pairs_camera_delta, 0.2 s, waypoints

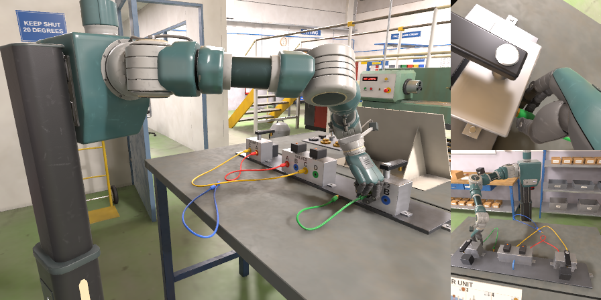R 415 135 867, 5 83 56, 45 48 -75, 8, tips 12 36 124, 24 58 125, 6 60 125, -10 43 56, -22 42 51. Base. Camera 415, -2 -97 -26

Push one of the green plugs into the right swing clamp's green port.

position x=+4 y=-3 z=+3 rotation rx=-1.2 ry=-1.3 rz=+2.4 grip=-8 thumb thumb_x=+4 thumb_y=+13 thumb_z=-5 index index_x=-2 index_y=-6 index_z=-2 middle middle_x=+0 middle_y=-7 middle_z=-3 ring ring_x=+0 ring_y=+0 ring_z=+0 little little_x=+0 little_y=+0 little_z=+0 | base forward=+0 left=+0 turn_left=+0.0
